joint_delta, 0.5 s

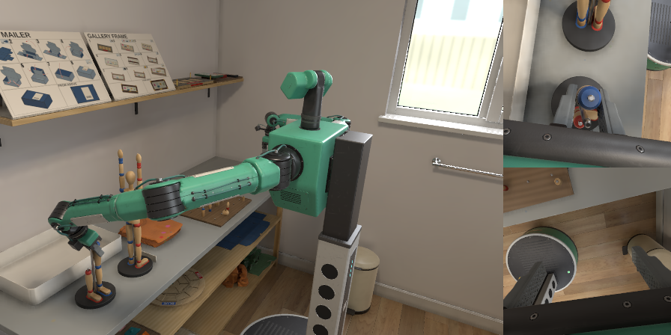R joints 21 86 -20 123 -92 94 -146, 418 -458 279, 0 0 -100, 0 -100 0, 110. L joints 88 70 -111 65 130 -76 -106, 570 574 175, 0 -49 -87, -100 0 0, 26. Torso joints 702. Base. Camera -405 1335 927, 43 -84 -34, -88 -48 6

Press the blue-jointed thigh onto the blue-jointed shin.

R499504501501503497500500 L506505504506491492507475 T499 B500500500
